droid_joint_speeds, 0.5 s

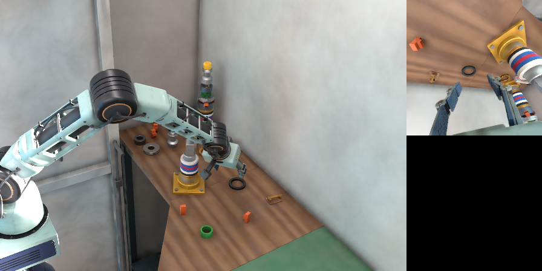R joints 38 44 32 96 18 23 -70, 667 -40 103, 46 35 -81, -60 80 0, 75. Torso joints 331. Base. Camera -77 -1026 1092, 45 69 -57, 85 -52 4

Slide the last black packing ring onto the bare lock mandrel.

[-0.33, 0.18, -0.23, -0.27, -0.01, -0.09, 0.29, 0.46, 0.000, 0.000, 0.000, 0.000]
